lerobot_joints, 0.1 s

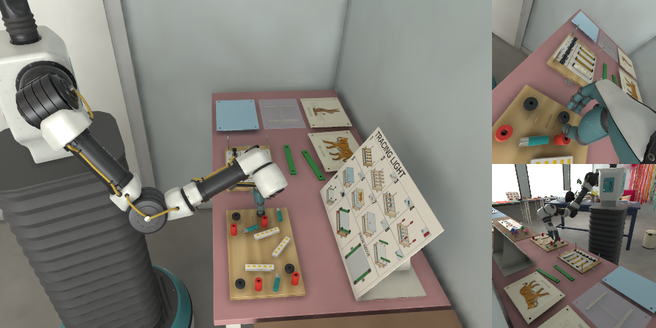R joints 23 23 87 58 -93 -61, 491 -276 72, 1 3 -100, 38 92 3, 26, tips 15 26 125, 24 67 125, 6 68 125, -10 40 66, -21 39 60. Torso joints 448. Base. Camera 105 -1029 906, 32 71 -62, 91 -41 1
{"j1.pos": 23.0, "j2.pos": 23.1, "j3.pos": 86.6, "j4.pos": 58.0, "j5.pos": -93.1, "j6.pos": -61.5, "grip.pos": 28, "thumb_x.pos": 15.0, "thumb_y.pos": 25.9, "thumb_z.pos": 124.6, "index_x.pos": 24.0, "index_y.pos": 67.3, "index_z.pos": 125.3, "middle_x.pos": 5.8, "middle_y.pos": 67.5, "middle_z.pos": 125.1, "ring_x.pos": -9.7, "ring_y.pos": 40.2, "ring_z.pos": 65.8, "little_x.pos": -21.3, "little_y.pos": 39.3, "little_z.pos": 59.8, "t1.pos": 448.4, "forward.pos": 0.0, "left.pos": 0.0, "turn_left.pos": 0.0}

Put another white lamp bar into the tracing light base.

{"j1.pos": 19.3, "j2.pos": 32.5, "j3.pos": 86.8, "j4.pos": 67.4, "j5.pos": -90.4, "j6.pos": -63.3, "grip.pos": 28, "thumb_x.pos": 14.9, "thumb_y.pos": 25.8, "thumb_z.pos": 124.5, "index_x.pos": 23.9, "index_y.pos": 68.1, "index_z.pos": 125.2, "middle_x.pos": 5.8, "middle_y.pos": 67.4, "middle_z.pos": 125.3, "ring_x.pos": -9.7, "ring_y.pos": 40.4, "ring_z.pos": 65.4, "little_x.pos": -21.1, "little_y.pos": 39.3, "little_z.pos": 59.9, "t1.pos": 448.4, "forward.pos": 0.0, "left.pos": 0.0, "turn_left.pos": 0.0}
